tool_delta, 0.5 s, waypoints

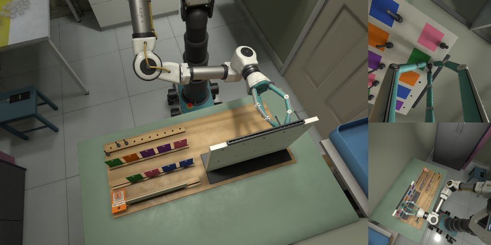R 280 635 300, 28 -2 -96, -1 -100 2, 24, tips 0 -18 199, 16 9 200, -16 9 200. Base. Camera 889, -3 90 44, 100 4 0

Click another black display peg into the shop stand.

R497500451506500499499t500500500i500500500m500500500 B500500500
